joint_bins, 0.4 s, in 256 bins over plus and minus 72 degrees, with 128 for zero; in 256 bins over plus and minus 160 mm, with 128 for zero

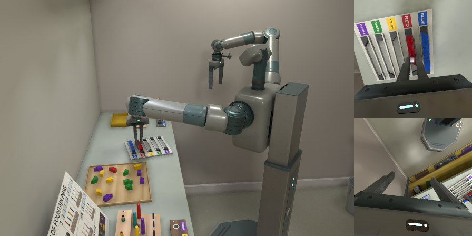R joints -18 132 29 116 -52 78 -141, 469 -359 304, 0 0 -100, 0 100 0, 128. L joints 98 29 -111 83 -80 74 -167, 690 183 38, 0 0 -100, 62 78 0, 19. Torso joints 648. Base. Camera -452 1459 886, 52 -77 -38, -83 -56 0

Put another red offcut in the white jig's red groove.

128 128 128 128 128 128 128 255 128 128 128 129 128 128 128 0 128 128 128 128
